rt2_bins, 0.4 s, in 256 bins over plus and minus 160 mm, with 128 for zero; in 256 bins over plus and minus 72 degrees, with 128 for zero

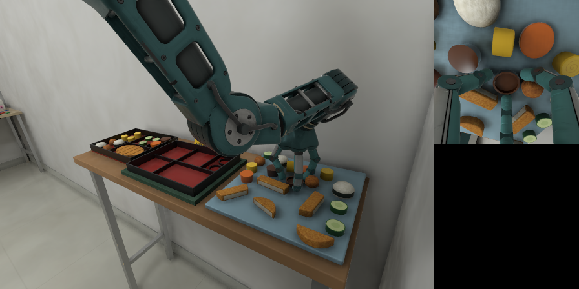R 484 -85 24, 0 0 -100, -6 -100 0, 49, tips 0 -33 152, 29 17 153, -28 16 152. Base. Camera -25 -260 345, 71 60 -38, 61 -78 -9

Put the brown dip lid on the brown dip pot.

0 128 128 129 128 128 128 210 128 134 128 122 125 128 133 125 128 128 128 128
